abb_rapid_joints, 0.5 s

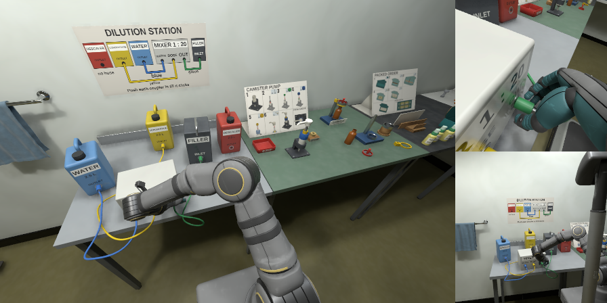R joints -5 46 53 99 103 -82 3, 466 235 49, 48 17 -86, 10 -98 -14, 27, tips 13 20 104, 17 59 105, 3 60 105. Torso joints 497. Base. Camera 21 136 658, 73 -21 -65, -27 -96 0
MoveAbsJ [-5.2,46.2,53.3,99.2,102.8,-81.9,3.3], vmax, fine, tool0;
g_MoveTo 26.9;
Set_thumb [12.6,19.9,104.3];
Set_index [17.4,59.0,105.0];
Set_middle [3.3,59.7,105.0];
Set_torso [496.9];
Set_base [0.0,0.0,0.0];

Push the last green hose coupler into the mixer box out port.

MoveAbsJ [-5.2,46.2,53.3,99.2,102.8,-81.9,3.2], vmax, fine, tool0;
g_MoveTo 15.0;
Set_thumb [12.7,25.9,104.4];
Set_index [17.4,52.6,105.0];
Set_middle [3.3,51.9,105.0];
Set_base [-0.1,0.0,0.0];
